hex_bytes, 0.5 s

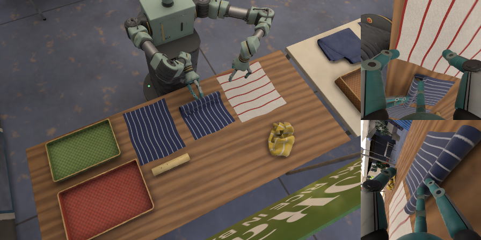R 118 1135 622, 39 41 -82, -18 91 37, 51, tips 0 -65 149, 13 12 155, -15 8 156. L 354 1084 740, 0 100 0, 96 0 -27, 99, tips 0 58 147, 50 -29 147, -50 -29 147. Base. Camera 1203, 0 93 37, 100 -1 0

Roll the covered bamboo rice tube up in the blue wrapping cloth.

80081F8168008008009858007B37F68008008008008008008008008008008008004BC800800800800800800800800800800800800
